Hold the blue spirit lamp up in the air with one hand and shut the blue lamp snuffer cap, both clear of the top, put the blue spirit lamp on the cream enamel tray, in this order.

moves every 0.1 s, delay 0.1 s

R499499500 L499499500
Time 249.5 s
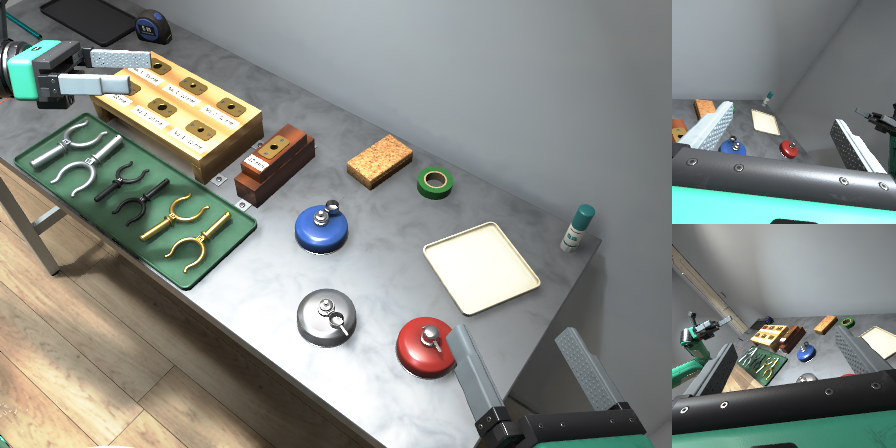C552 R538615311475506597589541520110e504677213 L440613399600507506508461408110e312661425

R498501503
R497504508499500499500
R496510518497500497500
R494515528496500495500
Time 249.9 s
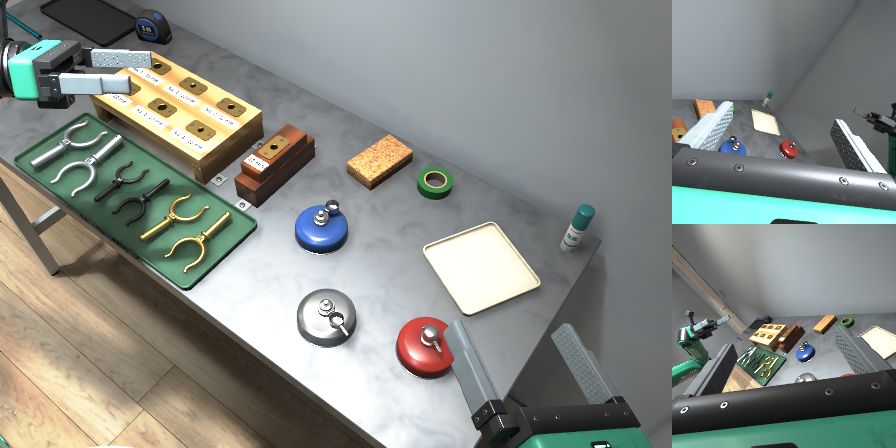C552 R537617315475509597590540519110e504676214 L440613399600507506508461408110e313661425

R490521537494501493500
R487524542493502493500
R484526543493503493500 L498499499
R481526542493504492500
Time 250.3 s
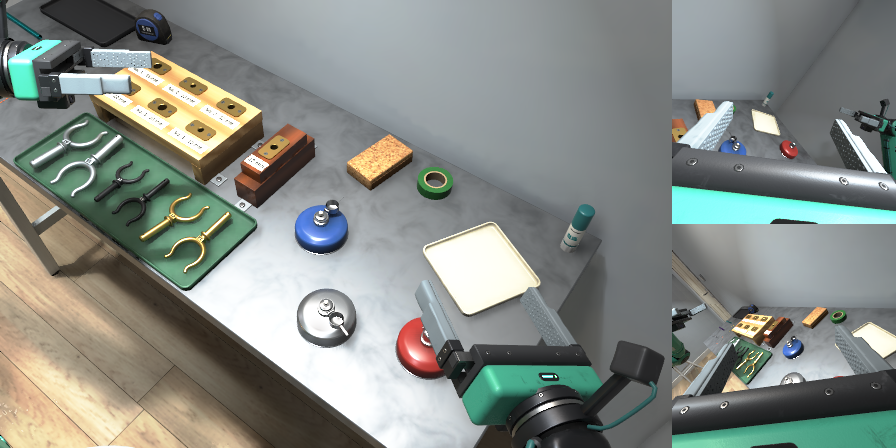C552 R533628333479520596593533514110e508671214 L440613399600507506508461408110e313661425

R479526541492505492500
R478526540492506493500e518475505
R476526539492506493500e519478512
R475527538492506493500e519487522
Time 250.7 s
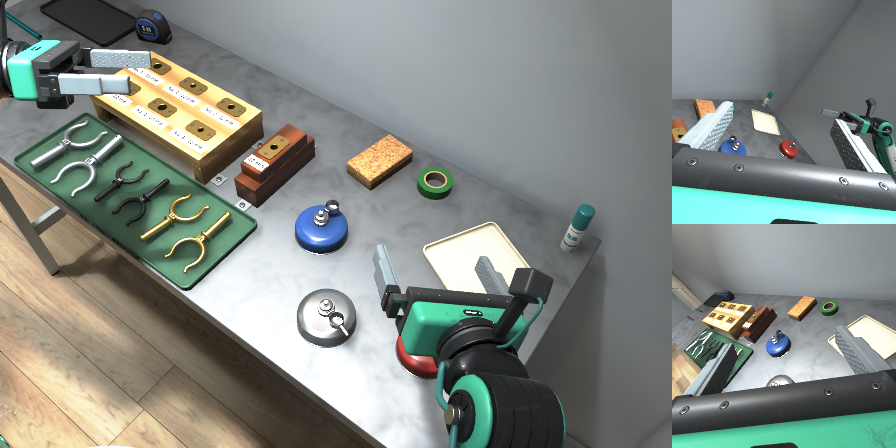C552 R523639350488533594597523504110e515662217 L440613399600507506508461408110e313661425

R474527537491507493500e517501534
R473527535491507494500e511518545
R472527534491507495500
R472528534491508495500
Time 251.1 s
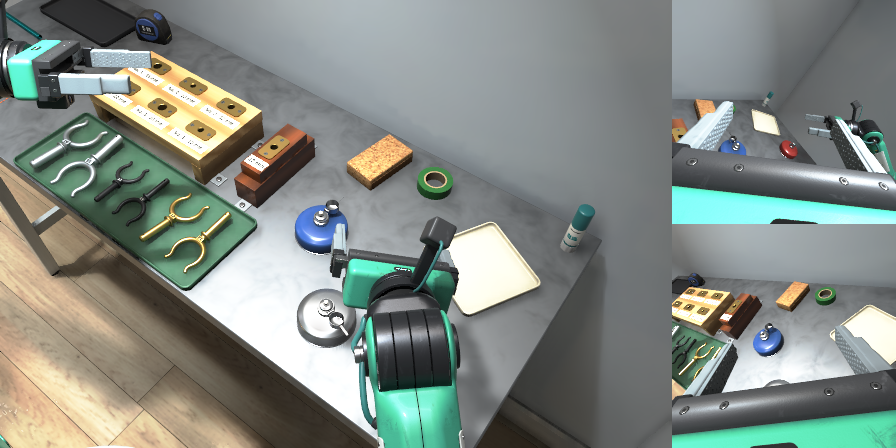C552 R512652366500546589599514492110e520667234 L440613399600507506508461408110e313661425

R471528532491508495500
R471530531491507496500
R472532529491507497500
R474534527491507497500
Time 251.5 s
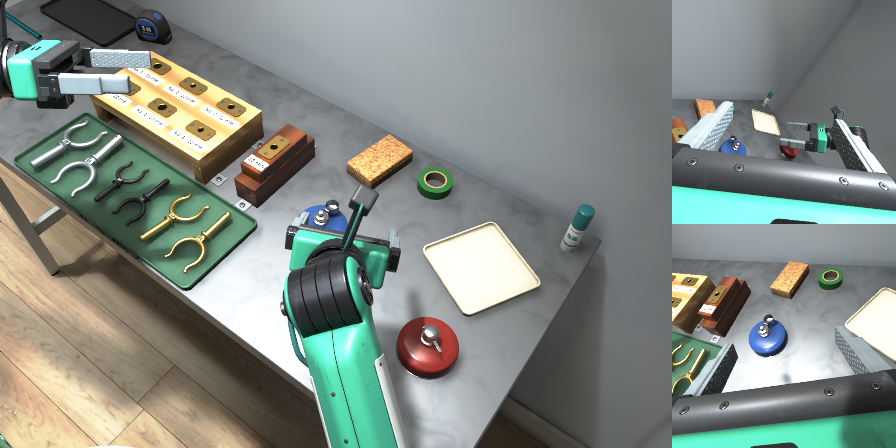C552 R500665379513557581598506480110e517679257 L439613399600507506508461408110e313661425

R476536524492506497500
R480535521493504498500
R486529515495503499500
R492519509497501499500
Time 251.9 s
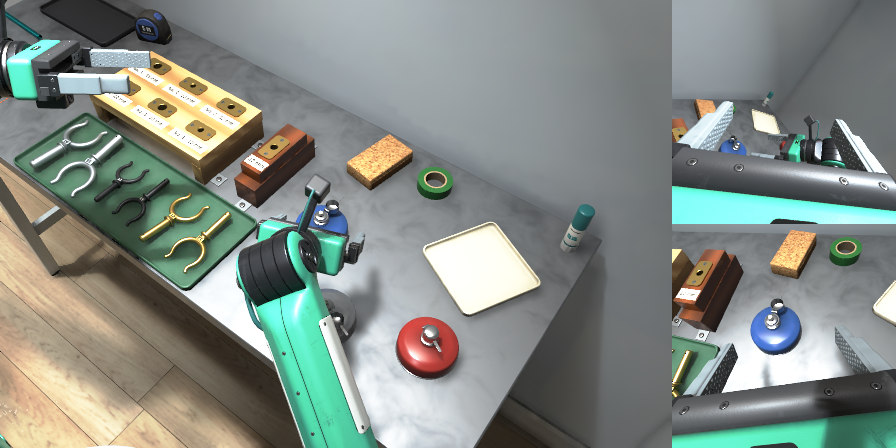C552 R492680389520565574596501473110e510686271 L439613399600507506508461408110e312661425

R496511503498501500500
hold
R500500499500500500500
hold
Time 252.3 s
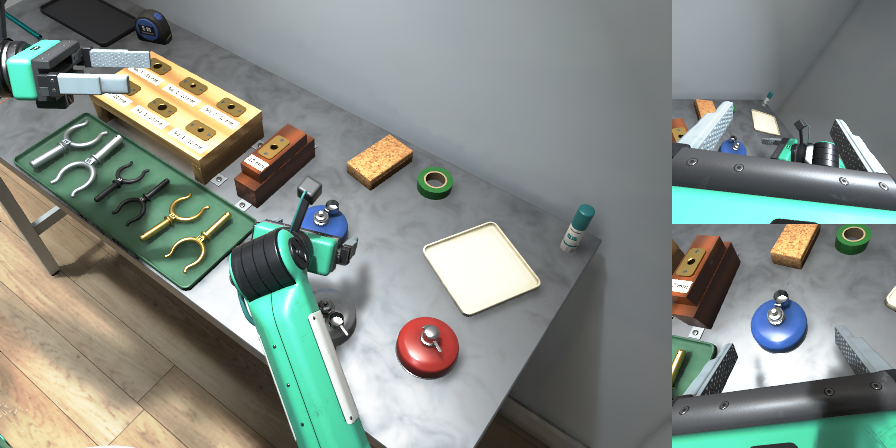C552 R491683390521566572596500473110e509688272 L439613399600507506508461408110e312661425

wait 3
R499498498
hold
hold
R500500500
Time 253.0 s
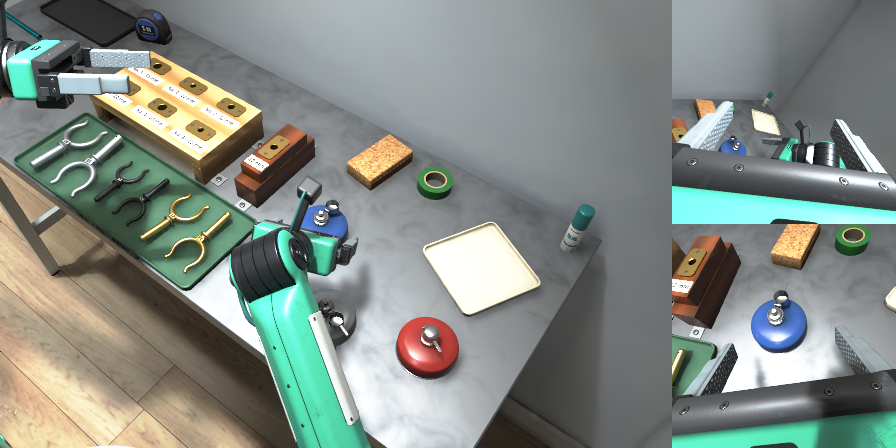C552 R491682389521566572596500473110e509687272 L439613399600507506508461408110e312661425

R500503503
R499508508
R500515515
R501520522
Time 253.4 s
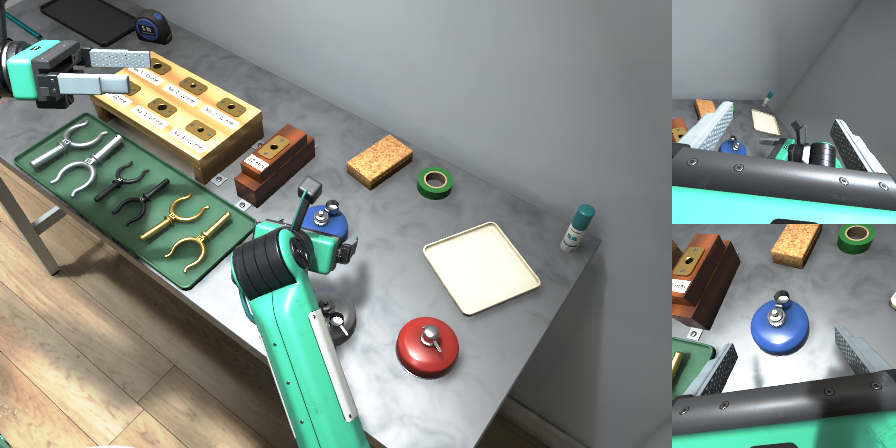C552 R491686393521566572596500473110e508689274 L439613399600507506508461408110e312661425

R503521523
R504519521
R504515516
R502511512
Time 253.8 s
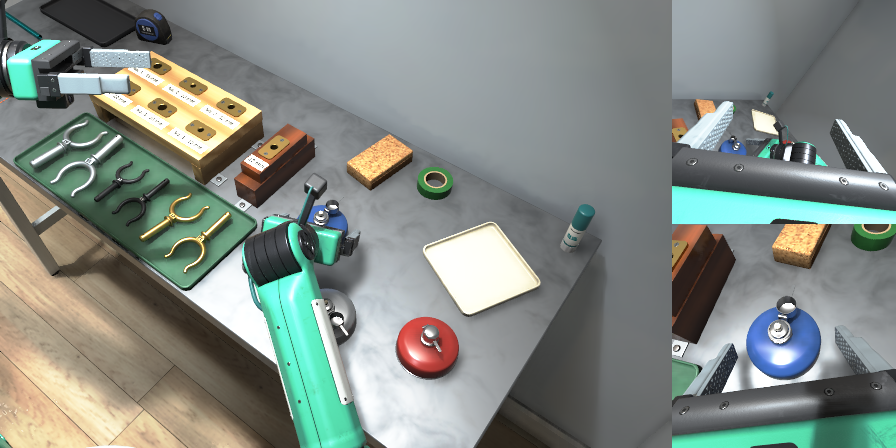C552 R492695402521566572596500473110e505691279 L439613399600507506508461408110e312661425

R501506507
R501503504
hold
hold
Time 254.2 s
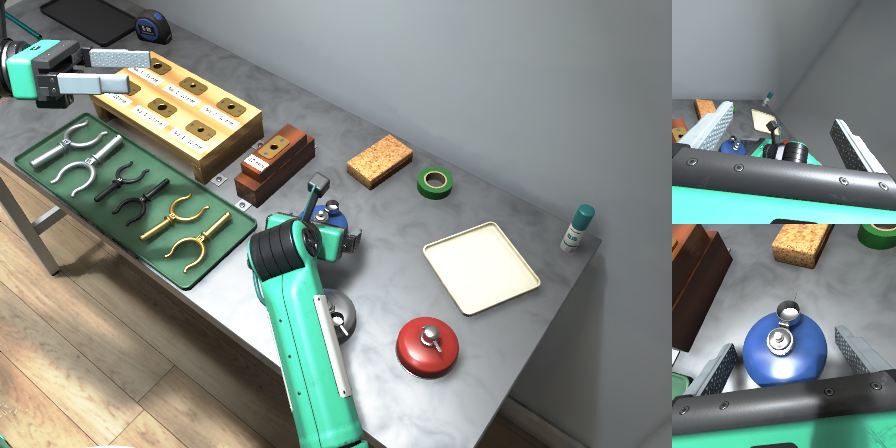C552 R493697405521566572596500473110e504691280 L439613399600507506508461408110e312661425

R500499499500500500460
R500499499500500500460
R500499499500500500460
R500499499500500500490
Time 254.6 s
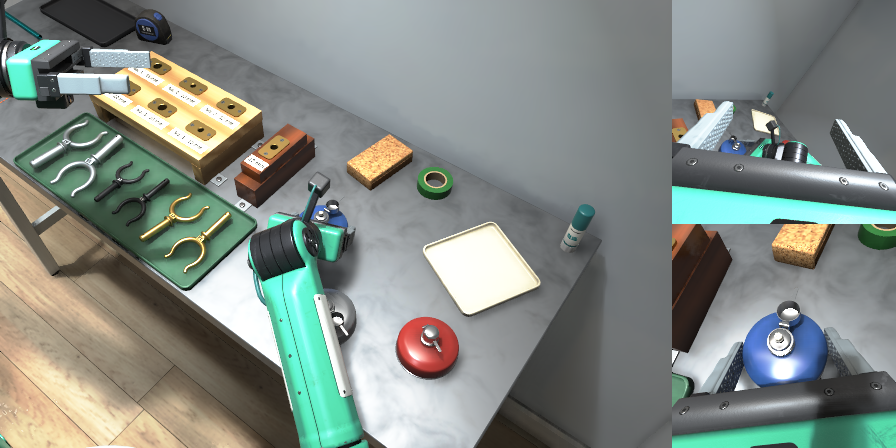C552 R493697405520566572596500473087e504691280 L439613399600507506508461408110e312661425

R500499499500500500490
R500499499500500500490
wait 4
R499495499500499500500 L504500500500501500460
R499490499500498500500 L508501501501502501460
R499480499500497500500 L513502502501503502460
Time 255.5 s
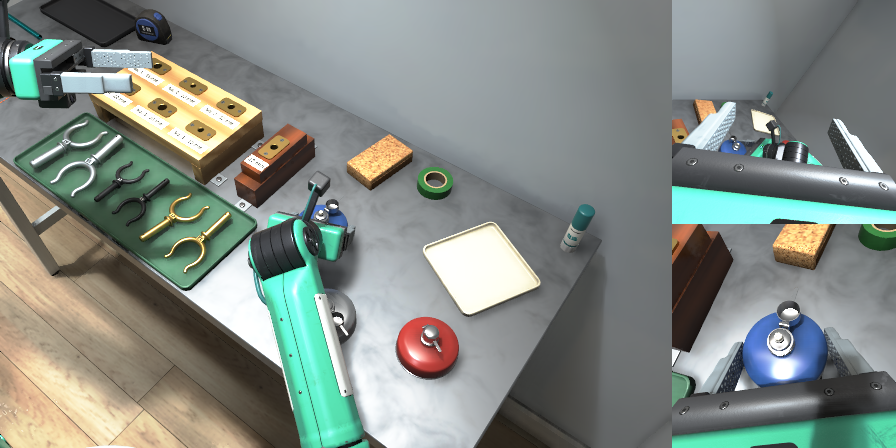C552 R493695405520566572597500474087e505691280 L441614399600507504507461408083e314660425

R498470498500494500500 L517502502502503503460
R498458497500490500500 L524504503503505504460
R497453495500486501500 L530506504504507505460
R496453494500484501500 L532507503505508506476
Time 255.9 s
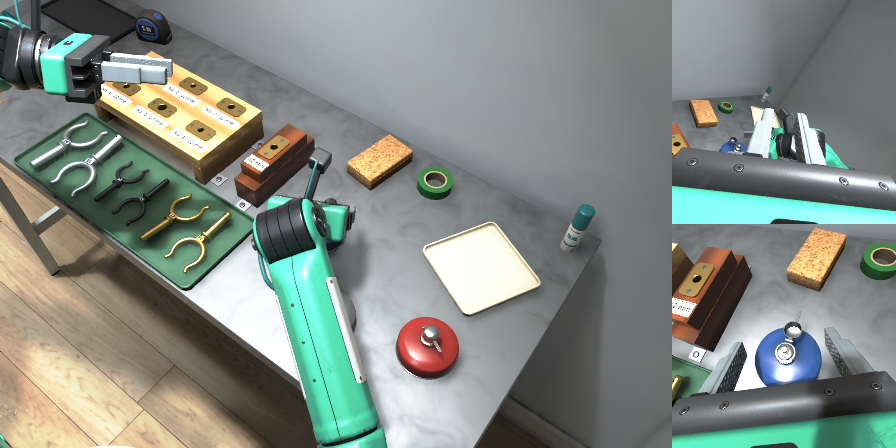C552 R492680404509566575599500488082e511683283 L451616401599513497502465406003e321657429

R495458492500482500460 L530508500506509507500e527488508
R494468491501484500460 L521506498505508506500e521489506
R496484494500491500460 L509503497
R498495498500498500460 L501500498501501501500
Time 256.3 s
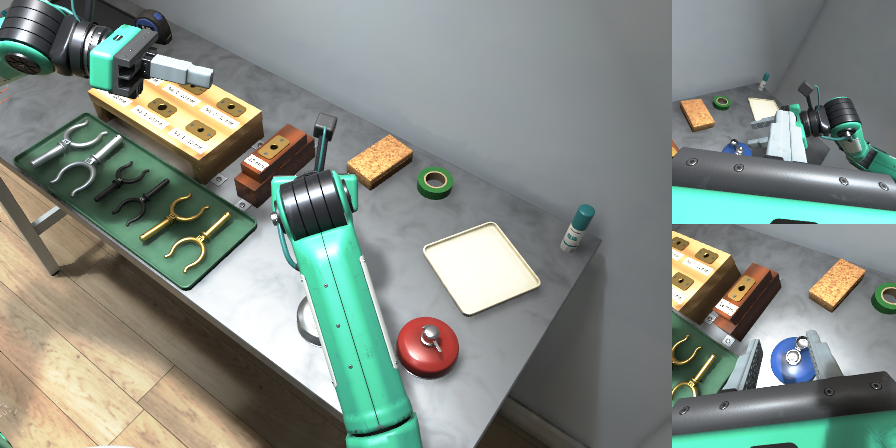C552 R490667401494566575600500508031e517675282 L461619401597521488495471404000e329653431

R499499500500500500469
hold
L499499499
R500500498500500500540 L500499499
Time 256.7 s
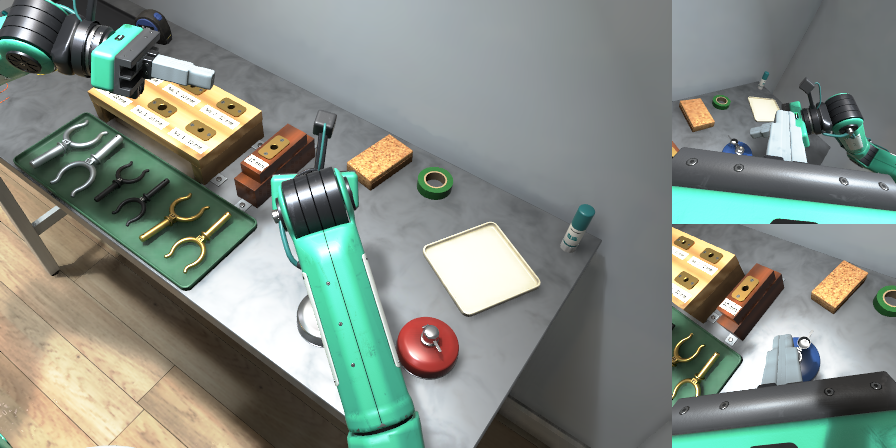C552 R490667401494566575600500508000e517675282 L460619401597522488495471404000e329652431

R499502495500502500540
R499507491500505500540
R500516484499509500540
R500522479498512500540
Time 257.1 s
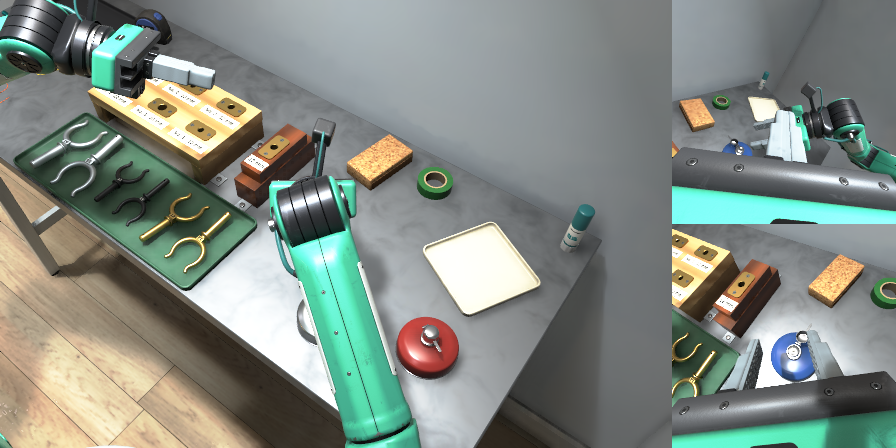C552 R490670398499566575600500501071e516678279 L461619401597522488495471404000e329652431

R500528477498513500539
R500529479499512500500
R500523485499508500500
R499514493
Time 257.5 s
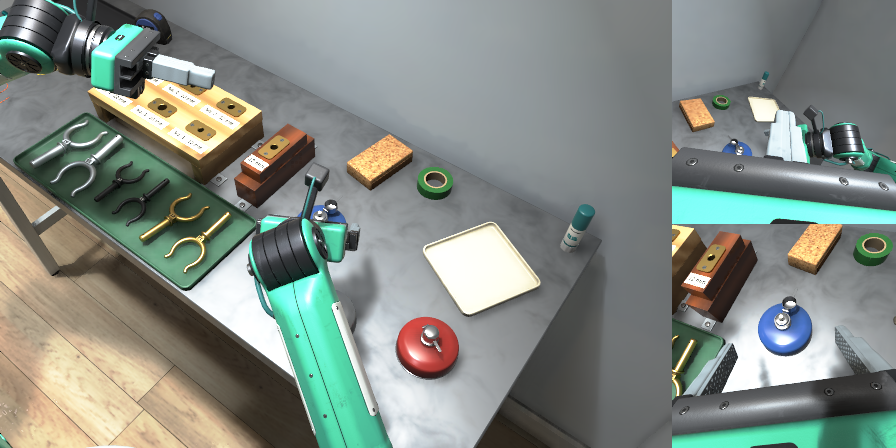C552 R491681390511568573599500485110e513684271 L461619401597522489495472404000e329652431

R499507498
hold
hold
hold
R499502503
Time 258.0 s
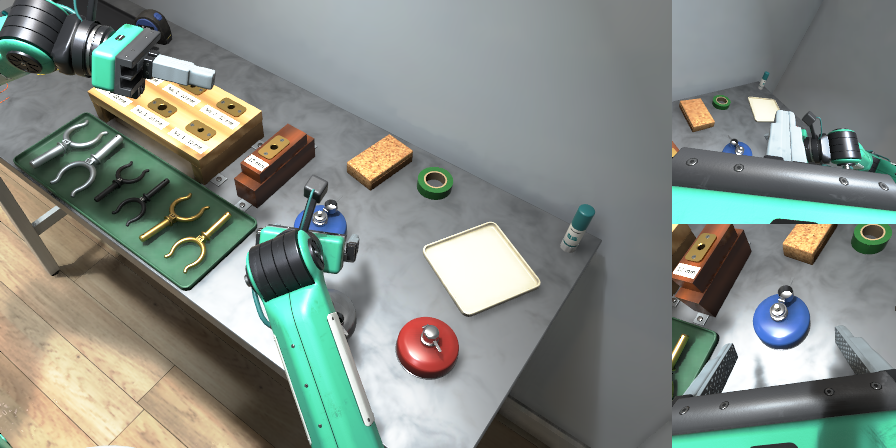C552 R490683389511568572599500485110e512684270 L461619401597522489495471404000e329652431

R500506509
R501513517
R502518523
R502519524501501500500
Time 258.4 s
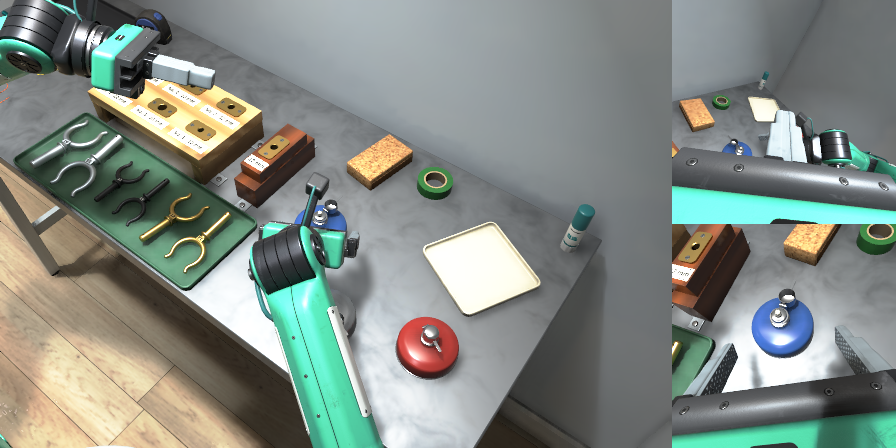C552 R491689396511568572599500485110e510686274 L461619401597522489495471404000e329652431

R502518521
R501514516
R502510512
R501506507
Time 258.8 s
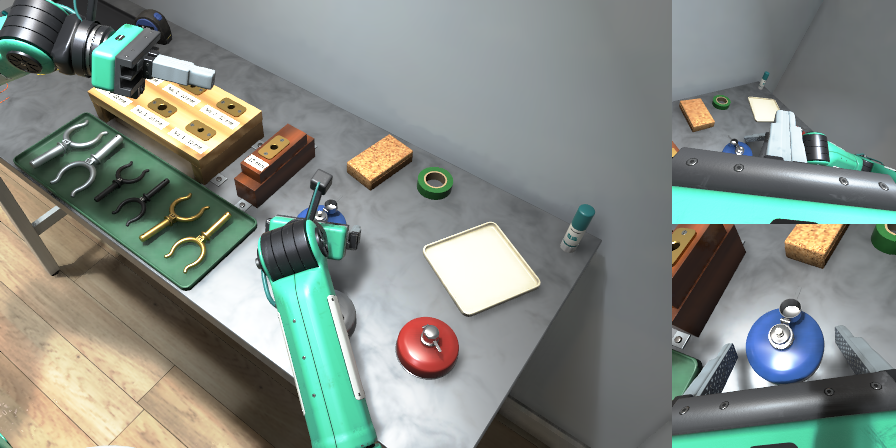C552 R492696404512568573599500484110e507689279 L461619401597522489495471404000e329652431

R501503503
R500501501
hold
R499499499
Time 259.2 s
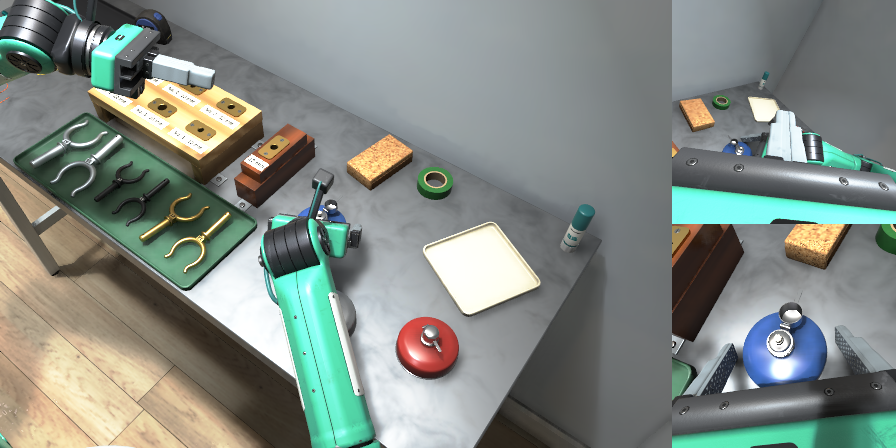C552 R492697405512568573599500484110e507689279 L461619401597522489495471404000e329652431

R499499499500500500460
R500499499500500500460
R500499499500500500460
R500499499500500500460
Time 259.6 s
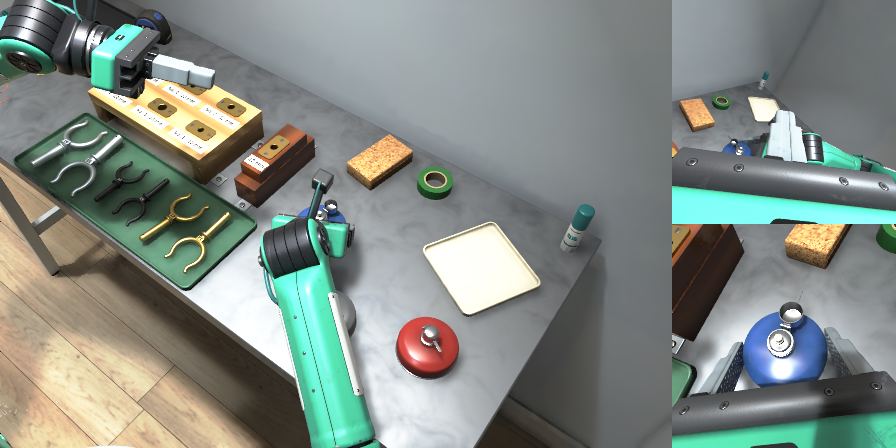C552 R492697405512568572599500484088e507689279 L461619401597522489495471404000e329652431

R500499499500500500490
R500499499500500500490
R499499499500500500490
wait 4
R500495499500499500500 L502500499
R499489499500498500500 L505501500501501501500
R499477499500496500500 L509503500502502502500
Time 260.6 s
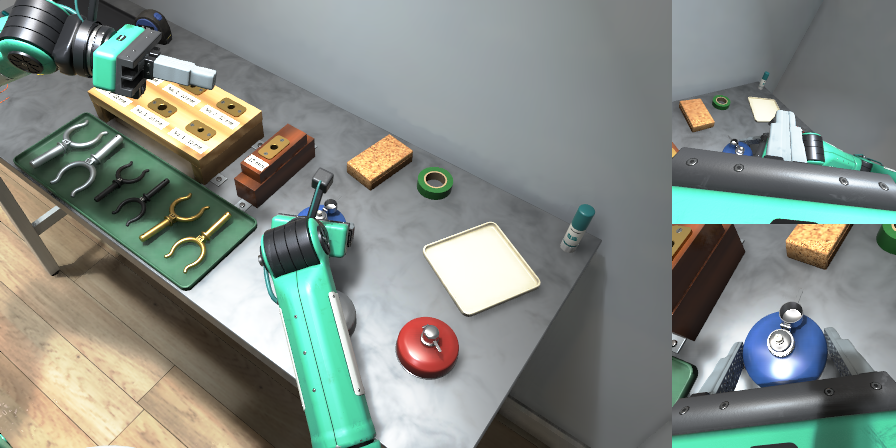C552 R492695405511568573599500485088e507688280 L462619401597522488495472404000e330652431

R498466499500493500500 L511504500502503502500
R496456497500488500500 L515506500503504503500
R495452494500484499500 L517508499504505505500
R494455492500482500500 L515510497505505506500
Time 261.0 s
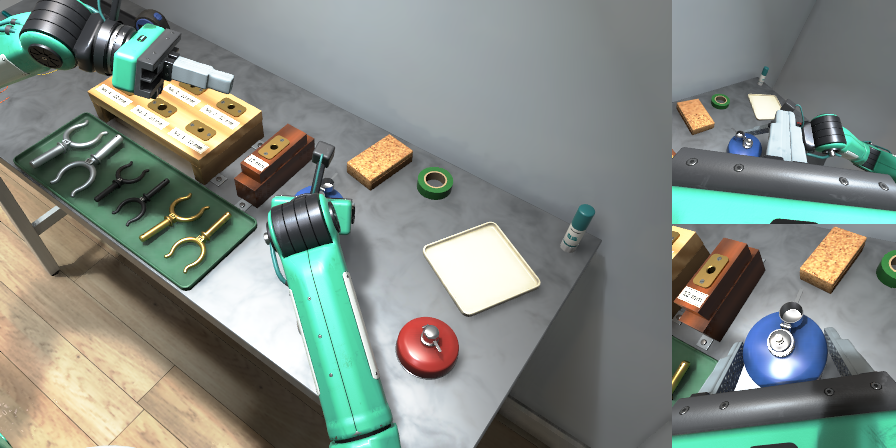C552 R491678404499568573600500501088e514680282 L468622402595528484490476403000e336650432

R493462490500481500500 L510511494506505506500
R491469489500480500500 L503512491507505507500
R491473487500480500500 L497512487507506507500
R490478484500481500500 L491512485507506507500
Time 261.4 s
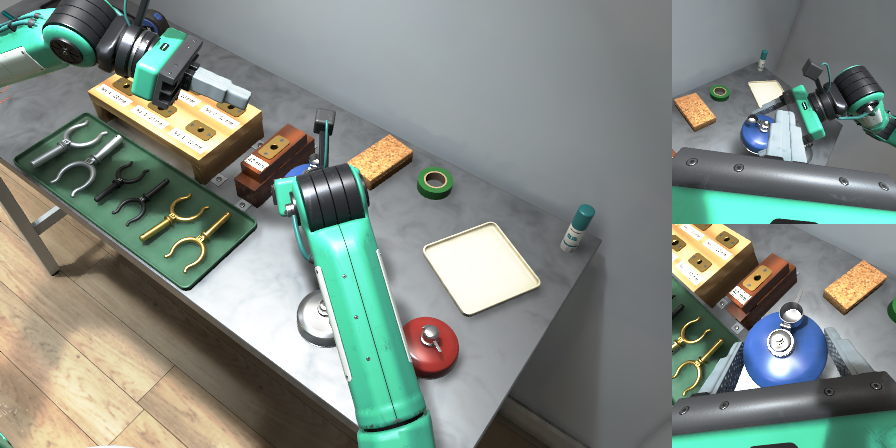C552 R487665400479568570596500529088e520671282 L470627399590539480485484403000e340647433

R490481482500481500500 L487512482507505507500
R489484480500481500500 L483512480507505507500
R488486478500481500500 L481514479507505507500
R487489475499481500500 L480515478507505507500
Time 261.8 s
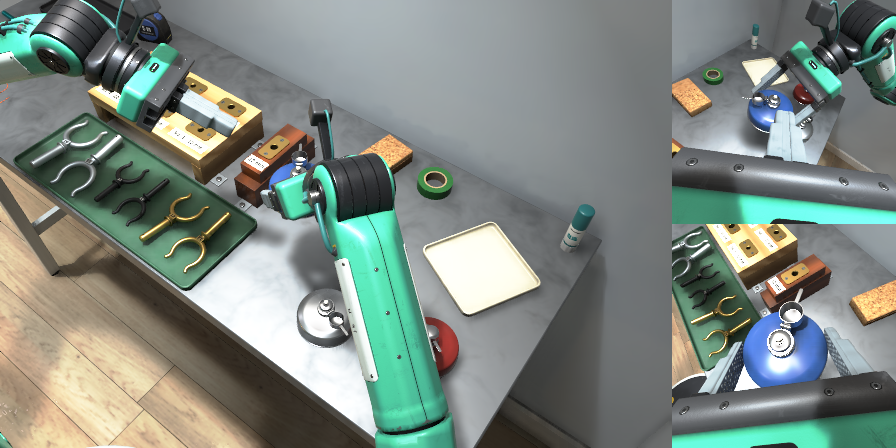C552 R483658391461568562584499554088e523667279 L464634391584550478479492403000e338644434

R486491472499480500500 L481515477507505507500
R486493468499480500500 L487517478506505507500
R485494465500481500500 L493517480505505506500
R484496464500482500500 L500516485504504505500
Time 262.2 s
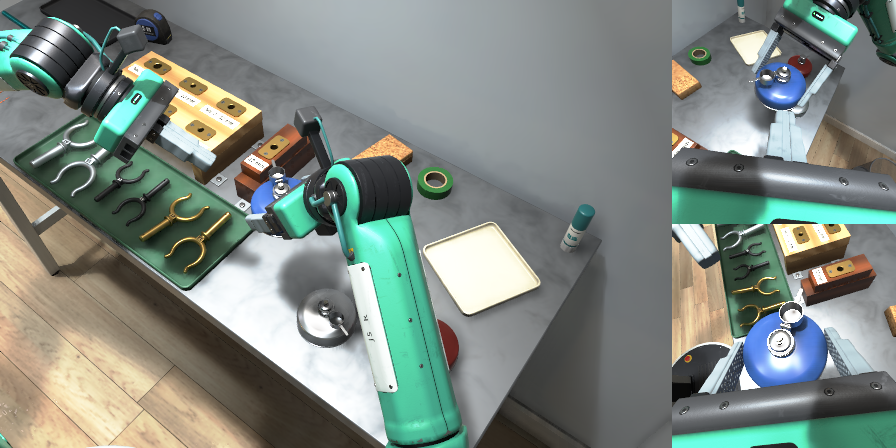C552 R478655378445568548565499576088e525665274 L459641382577559477472498404000e339643434

R484498465499484500500 L504512490503502503500
R488499473499488500500 L504508494
R492500481499493500500 L503504496501501501500
R495500490500497500500
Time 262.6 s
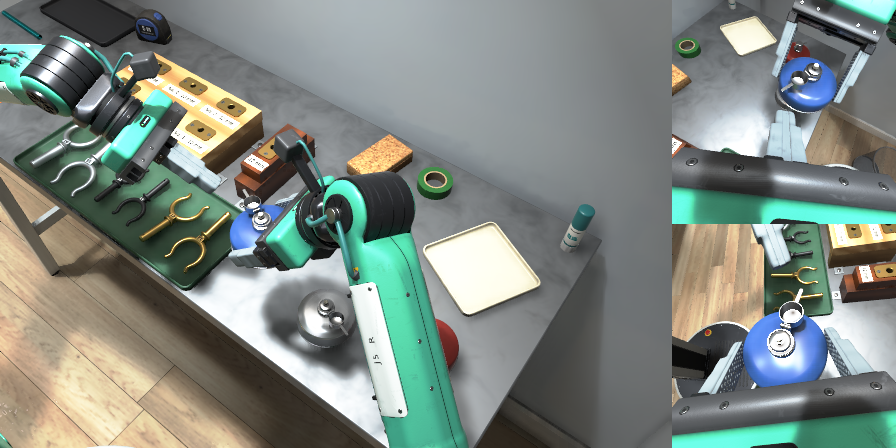C552 R473654367437568538551500586088e525665269 L460645379575563477470500405000e343643434

R497499497500499500500
L499499500
R499499500
hold
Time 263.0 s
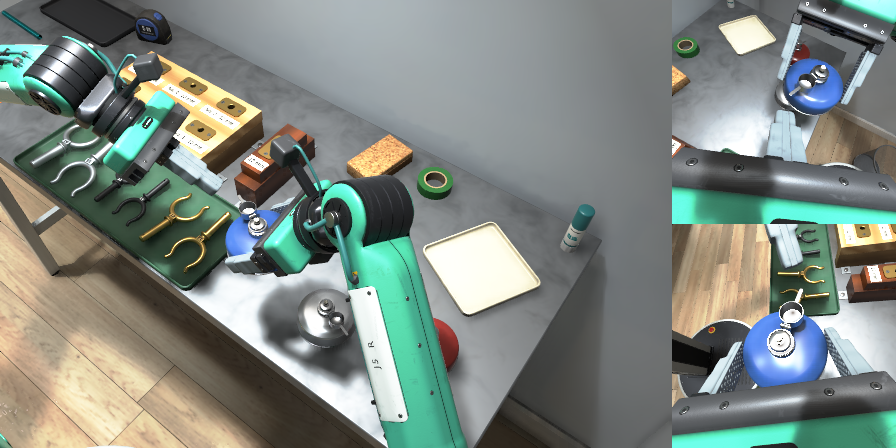C552 R473654366437568537550500586088e525665269 L461645379574563477470500405000e343643434

hold
L498499499
hold
R498499500
L499499499
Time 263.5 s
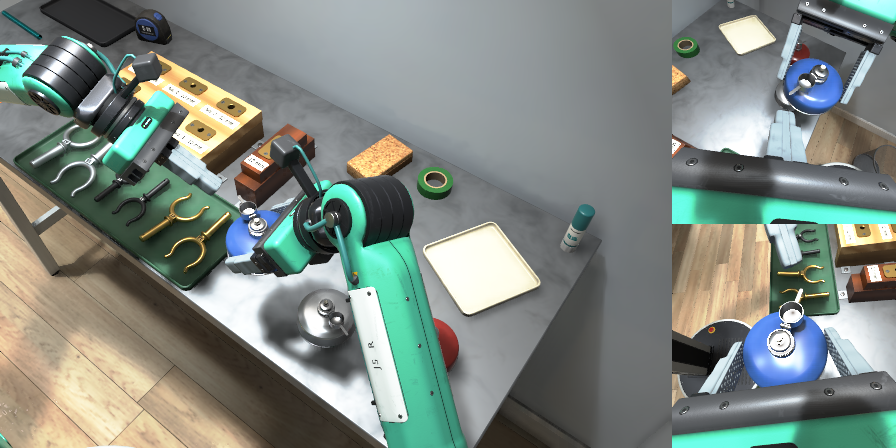C552 R472654366437568537550500586088e525665269 L460645379574563477470500405000e343643434

R499499499
hold
L500500498
L502504497
L506508495
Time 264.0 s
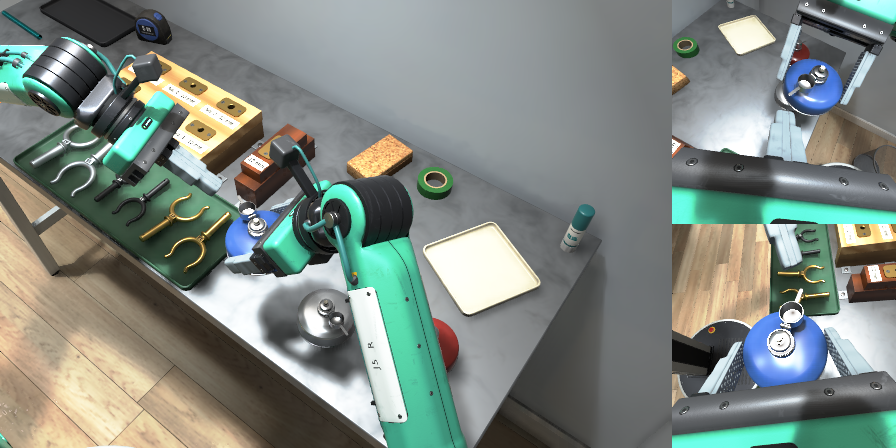C552 R472654366437568537550500586088e525665269 L461646379574563477470501405000e344643434

L510511494499500500500
L511510494
L509507495
L506499495
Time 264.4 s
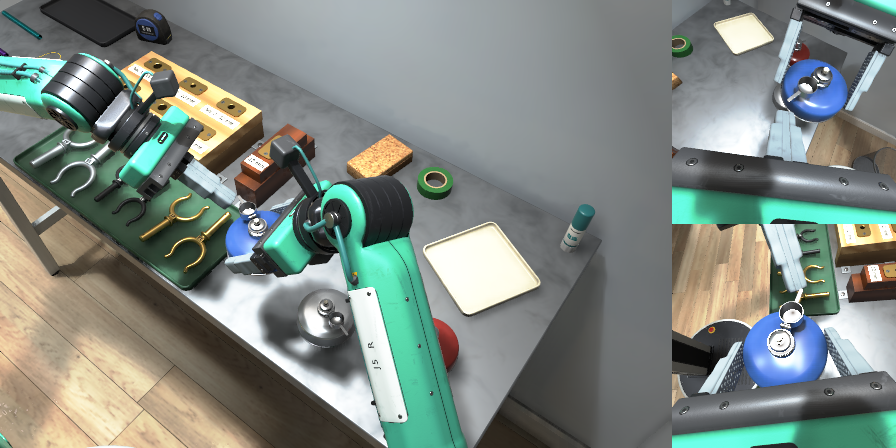C552 R473654366437568537550500586088e525665269 L466650376574563476470500405000e348646433

L503489497
L501481498
L501478497
L504478495
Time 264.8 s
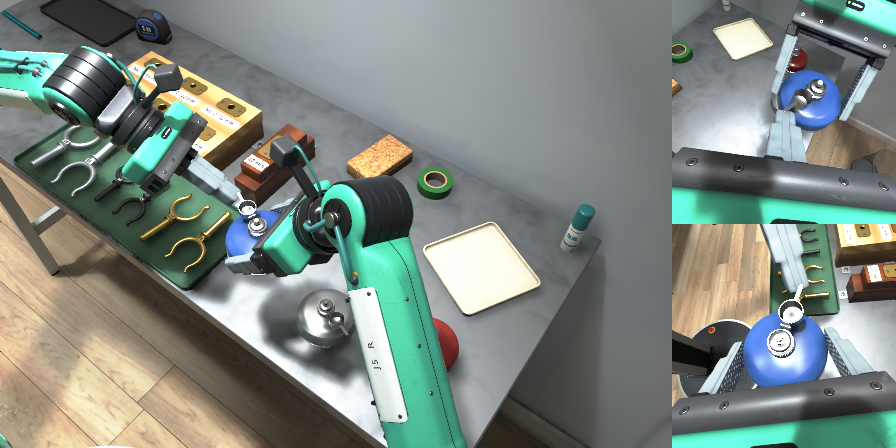C552 R472654366437568537550500586088e525665269 L467644375574563476470500405000e351643433

L507479494
L509480492
L510481490
L510483488
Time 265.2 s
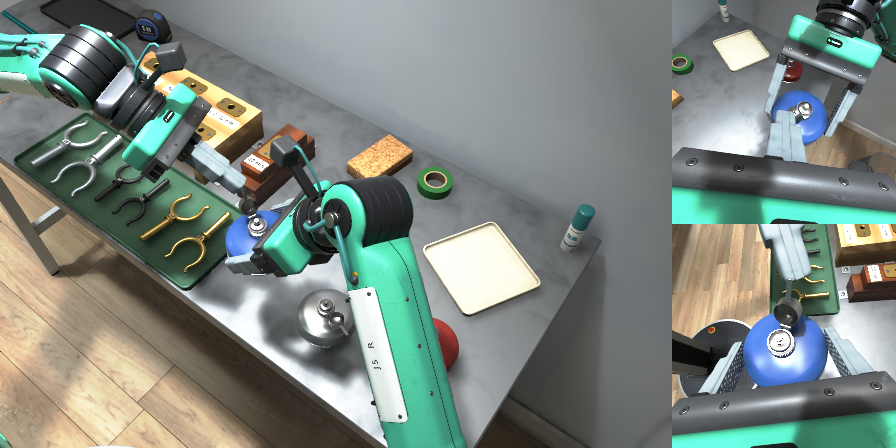C552 R473654366437568537550500586088e525665269 L471636372574563476470500405000e358637433

L510487484
L510492482
L510499481
L510505481
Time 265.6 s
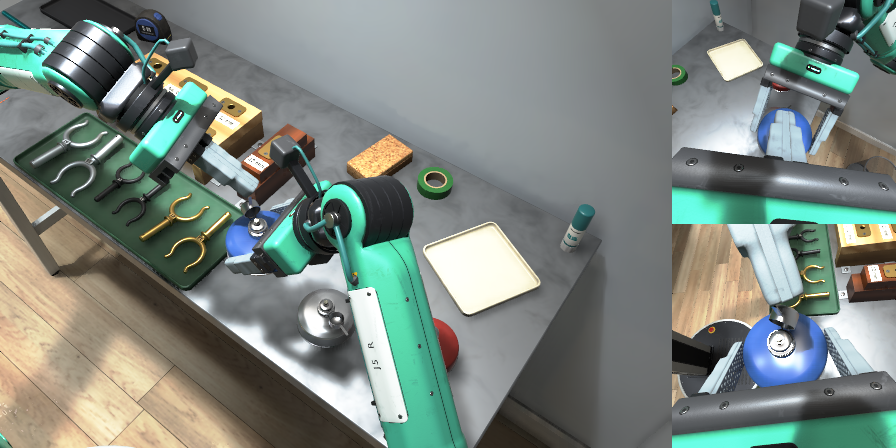C552 R473654366437568537550500586088e525665269 L476633365574563476470500405000e367634431

L509510482
L506514486
L504516490
R498499500 L502514494
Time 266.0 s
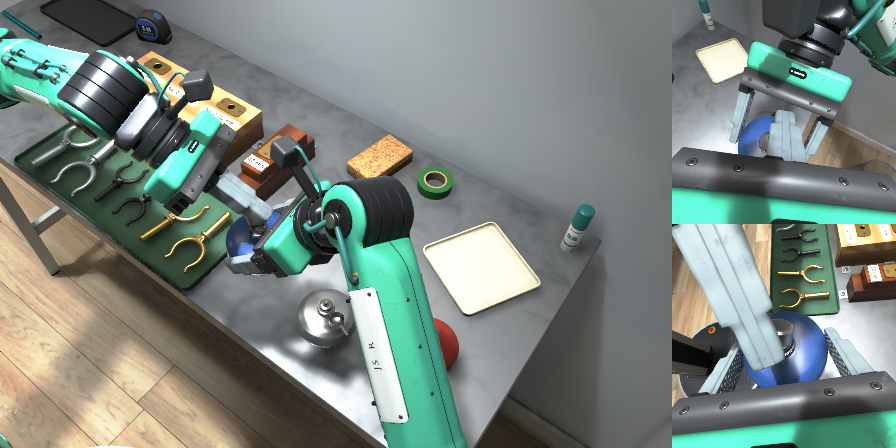C552 R473654366437568537550500586088e525665269 L479638359574563477470500405000e372637429

L500511497
L498507499
hold
L497497500
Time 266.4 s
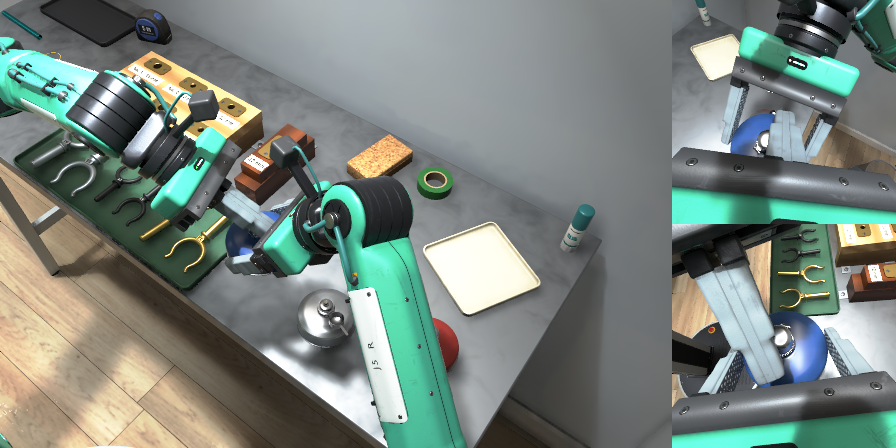C552 R472655366437568537550500586088e525665269 L480642359574563476470500405000e372639428

L494491501
L486484504
L475478508
L466477510e473492511
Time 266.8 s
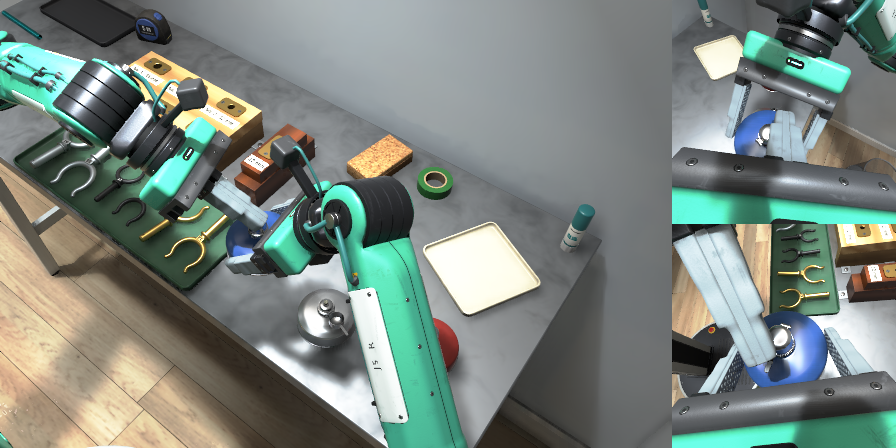C552 R473654366437568537550500586088e525665269 L474636360574563477470500405000e368636430

Re498504503 L461479511e469494510
L465485510
L475491508500500500500
L486496504
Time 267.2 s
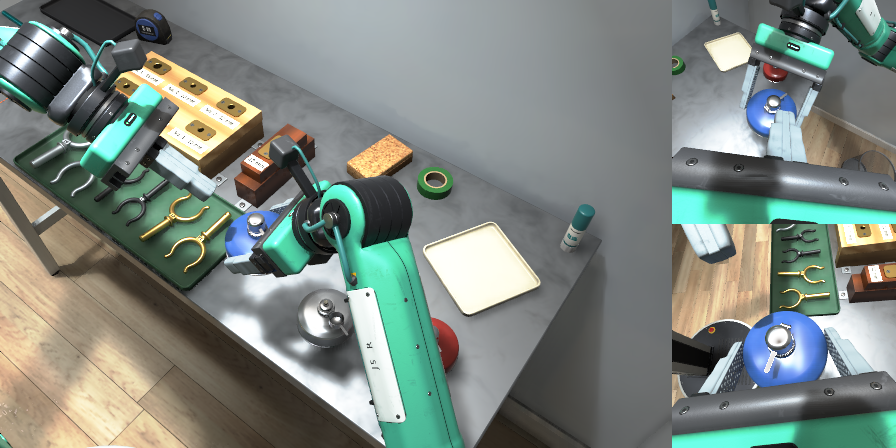C552 R472654366437568537550500586088e525666269 L461630365575562477470500405000e356634434

L494498501
hold
L499499499
hold
R502499500500501500500
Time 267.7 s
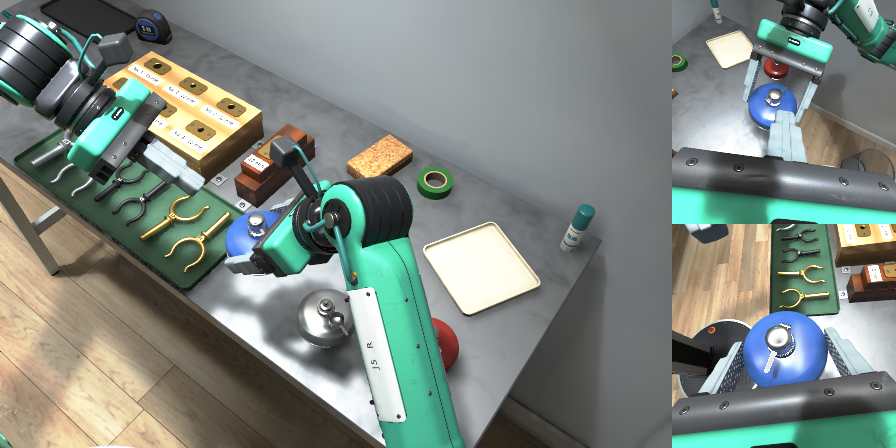C552 R472654366437568537550500586088e525666269 L459629365574563477470500405000e355633434

R508499502500503500500
R519499506500507500500
R530499510500511500500
R541500513500514500500 L499499500500500500540
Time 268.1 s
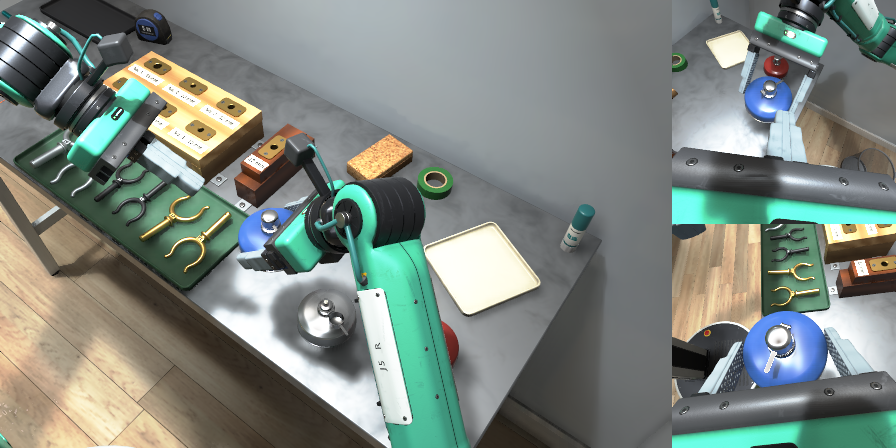C552 R480654369440568542558500581088e526665267 L459629365574563477470500405000e355633434

R548501514501517500500 L499499500500500500540
R551503514501518500500 L499499499500500500540
R551504514500519500500 L499499499500500500540
R551506514500519500500 L498499499500500500540
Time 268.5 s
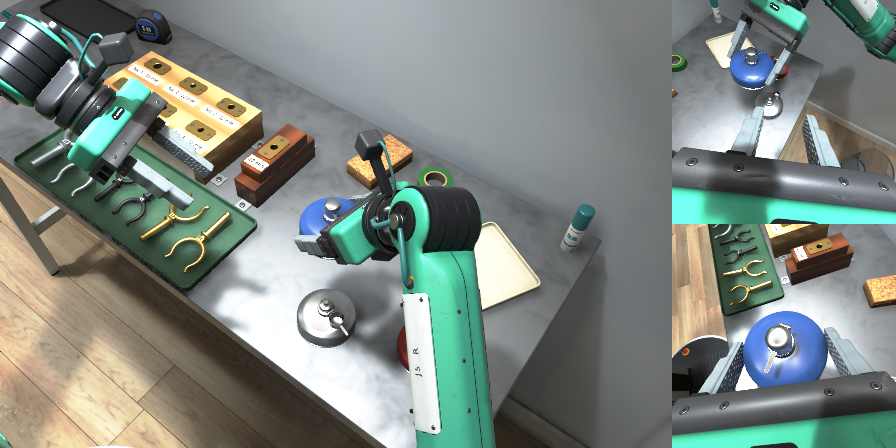C552 R502656375453568556577500564088e527663263 L460629365574563477470500405064e355633434

R551507513500519500500 L498500500500500499540
R551509512501519499500 L498499500500500499526
R551511512501519499500 L499499500500500500500
R551515511500519500500
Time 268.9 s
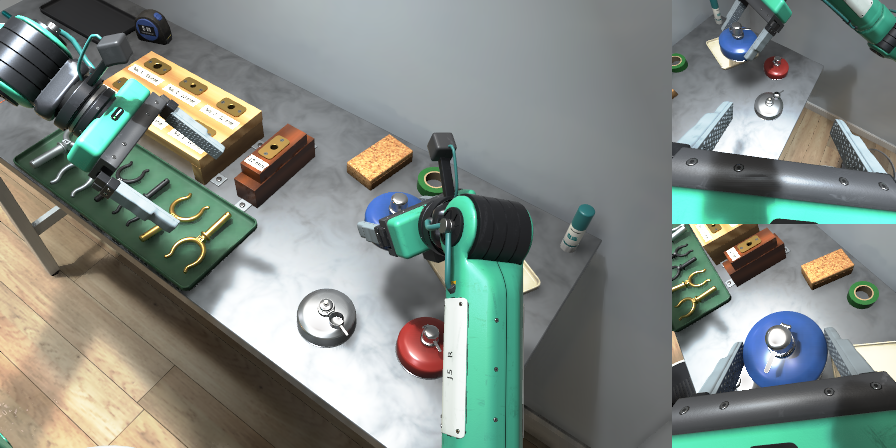C552 R524661381470568567591500541088e527662260 L459629365575562477470500405110e355634434

R550519510500519500500
R548523510500518499500
R544528510500517499500
R538531508500516500500
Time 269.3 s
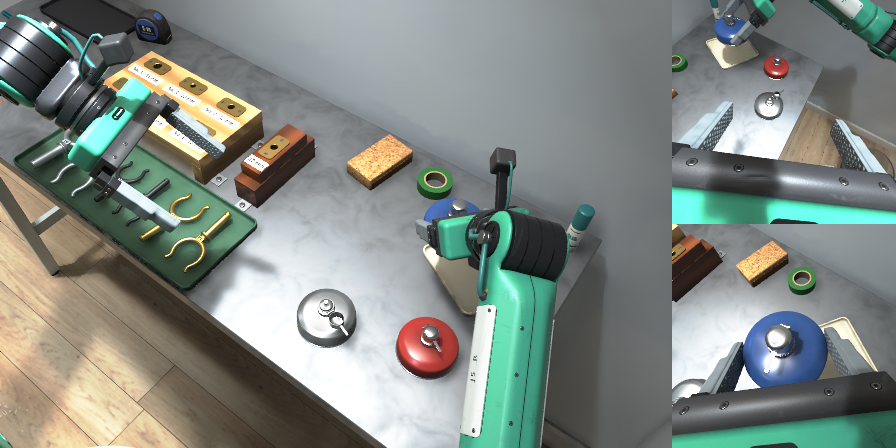C552 R545671385488568572599500516088e526664261 L460629365574563477470500405110e355633434

R530533506501513500500
R520529504501509499500
R509521502500506499500 L498499499
R503511501
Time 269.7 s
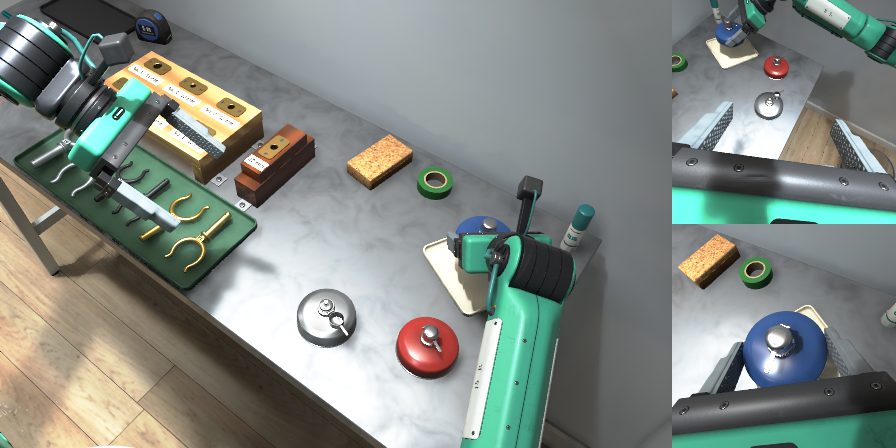C552 R555683387498568573600500502088e524668261 L460629365574563477470500405110e355633434

R500504500
hold
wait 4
R498497500
hold
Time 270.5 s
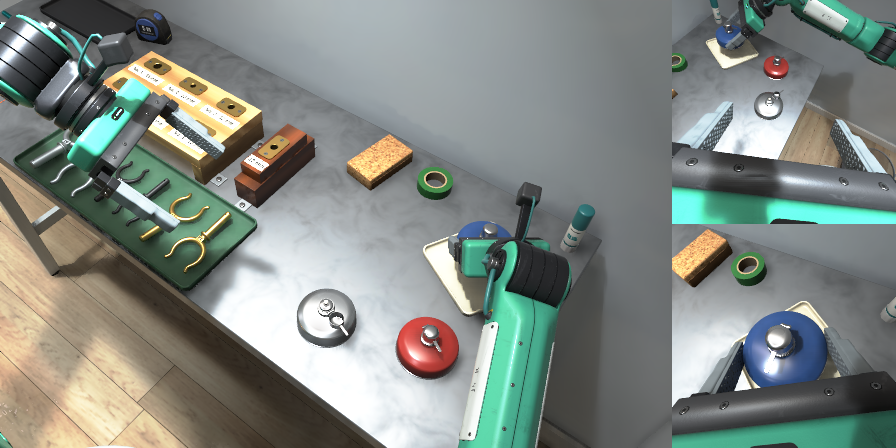C552 R555685387499568573600500501088e524668262 L460629365574563477470500405110e355633434

hold
hold
R499503500
R499508500
R499514500
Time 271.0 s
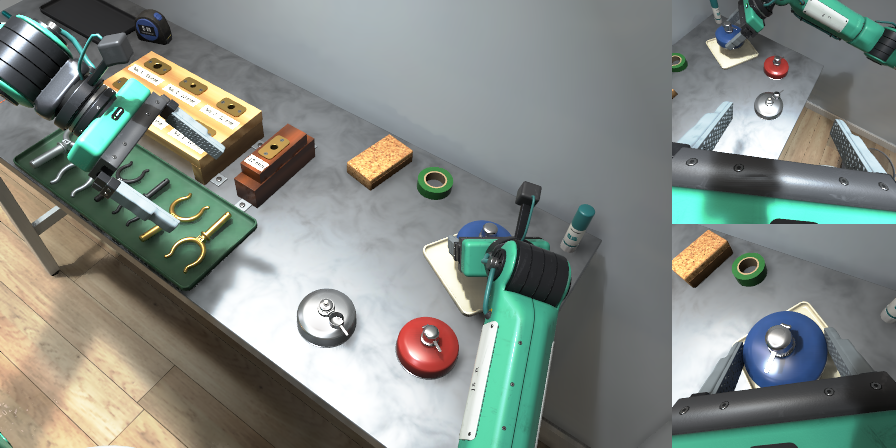C552 R555686387499568573600500501088e524669262 L459629365574562477470500405110e355633434

R499517499
R498516499e494510502
R498513500
R499509500
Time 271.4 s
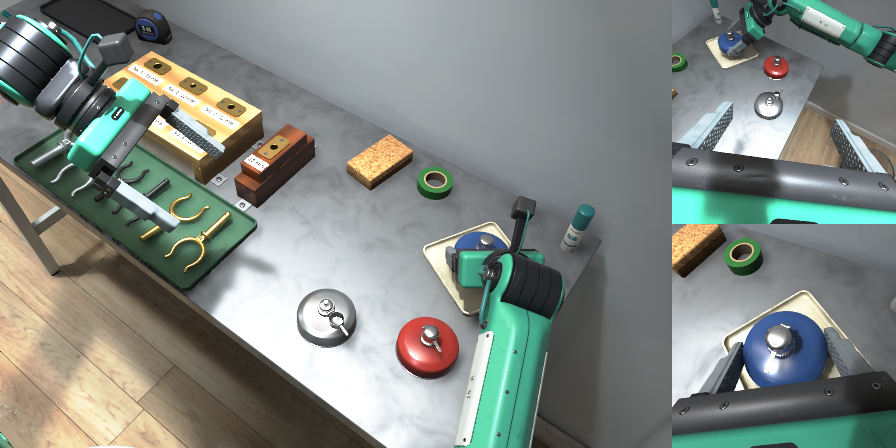C552 R555693387499568573600500501088e522672261 L460629365574563477470500405110e355633434

R499507500
R499504500
R498502500
hold
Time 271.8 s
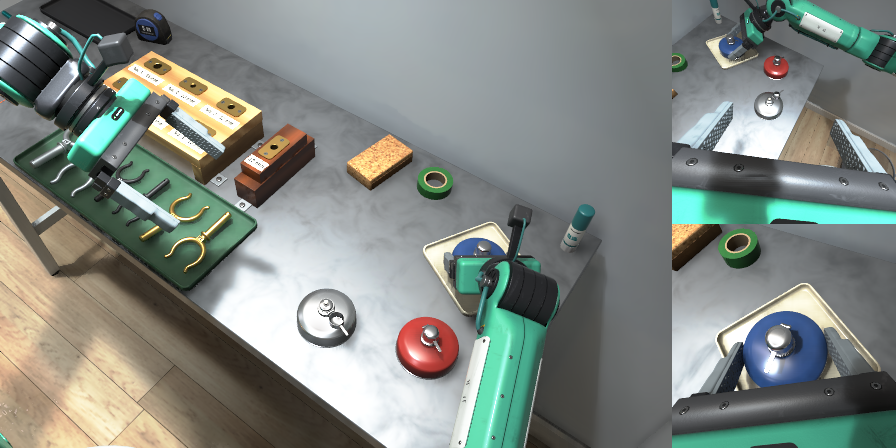C552 R555696387499568573600500501088e521673261 L460629365574563477470500405110e355633434

hold
hold
R499500499500500500515
hold
hold
